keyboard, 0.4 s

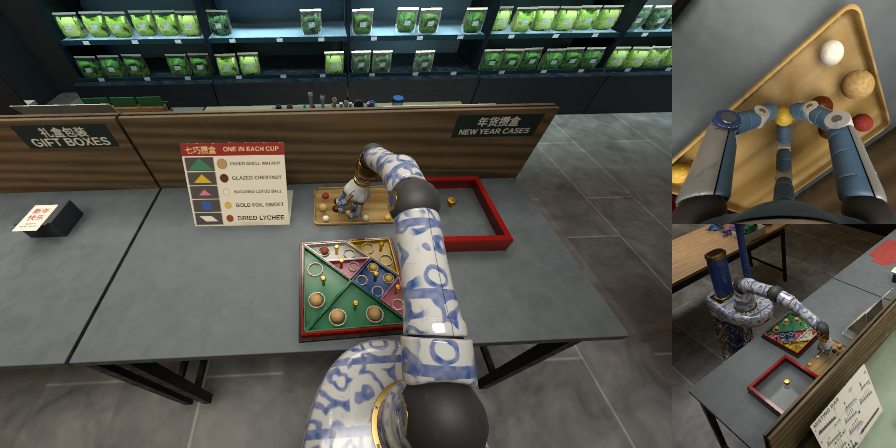R 45 729 687, -25 97 2, -41 -13 90, 18, tips 0 -17 146, 14 8 146, -15 8 146. Base. Camera 750, 0 76 65, 100 0 0

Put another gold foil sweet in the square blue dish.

> r7 x15
